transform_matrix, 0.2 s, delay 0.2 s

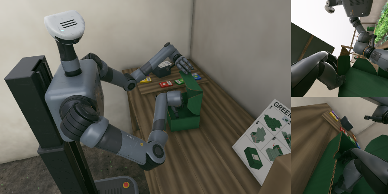R 527 159 840, 20 1 -98, 23 97 5, 78, tips 16 -1 123, 28 94 125, 6 94 125, -17 95 121. L 604 223 1063, 42 -82 -40, 44 57 -70, 22, tips 20 -32 122, 26 -71 124, 6 -69 124, -14 -66 121. Base. Camera 249 -738 1613, 9 82 -57, 99 -15 -6
right matrix: -0.952 0.230 0.201 0.527 0.236 0.972 0.007 0.159 -0.193 0.054 -0.980 0.840; gripper: 0.078; thumb: 0.016 -0.001 0.123; index: 0.028 0.094 0.125; middle: 0.006 0.094 0.125; ring: -0.017 0.095 0.121
left matrix: -0.795 0.440 0.418 0.604 -0.114 0.568 -0.815 0.223 -0.596 -0.696 -0.401 1.063; gripper: 0.022; thumb: 0.020 -0.032 0.122; index: 0.026 -0.071 0.124; middle: 0.006 -0.069 0.124; ring: -0.014 -0.066 0.121
base: 0.000 0.000 0.000

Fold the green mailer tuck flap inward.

right matrix: -0.952 0.237 0.194 0.526 0.246 0.969 0.027 0.159 -0.181 0.074 -0.981 0.832; gripper: 0.063; thumb: 0.024 0.008 0.125; index: 0.028 0.093 0.125; ring: -0.017 0.095 0.120
left matrix: -0.370 0.730 0.575 0.598 -0.041 0.606 -0.795 0.220 -0.928 -0.317 -0.194 1.041; gripper: 0.028; thumb: 0.018 -0.024 0.124; index: 0.026 -0.070 0.125; ring: -0.014 -0.065 0.121
